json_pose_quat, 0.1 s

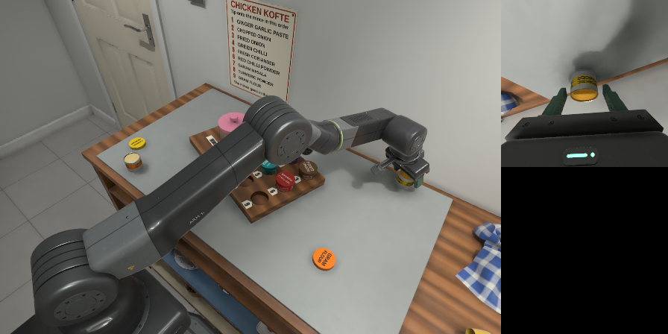R 848 -362 54, 45 -21 -87, 42 91 0, 68. Base. Camera 81 -370 701, 55 44 -71, 63 -78 0
{"arm": {"position": [0.848, -0.362, 0.054], "rotation": [0.250, 0.209, 0.944, -0.055], "gripper": 0.068}, "base": [0.000, 0.000, 0.000]}

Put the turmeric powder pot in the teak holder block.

{"arm": {"position": [0.848, -0.362, 0.050], "gripper": 0.037}}
